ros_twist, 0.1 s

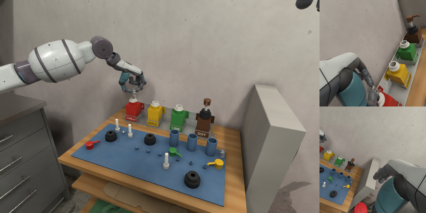R 520 -330 509, 0 0 -100, 100 0 0, 119, tips 21 -14 152, 30 130 154, 6 130 155. L 905 196 158, 5 -3 -100, -86 50 -6, 6, tips 24 -38 133, 27 -73 135, 9 -56 79. Camera 255 -270 472, 80 40 -44, 46 -89 2

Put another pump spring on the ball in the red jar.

right_twist: {linear: {x: 0.000, y: 0.000, z: 0.000}, angular: {x: 0.00, y: 0.00, z: 0.00}}
right_gripper: {position: 0.119}
right_thumb: {thumb_x: 0.000, thumb_y: 0.000, thumb_z: 0.000}
right_index: {index_x: 0.000, index_y: 0.000, index_z: 0.000}
right_middle: {middle_x: 0.000, middle_y: 0.000, middle_z: 0.000}
left_twist: {linear: {x: 0.008, y: 0.020, z: -0.012}, angular: {x: -0.01, y: -0.02, z: -0.02}}
left_gripper: {position: 0.000}
left_thumb: {thumb_x: 0.000, thumb_y: 0.000, thumb_z: 0.000}
left_index: {index_x: 0.000, index_y: 0.000, index_z: 0.000}
left_middle: {middle_x: 0.000, middle_y: 0.000, middle_z: 0.000}
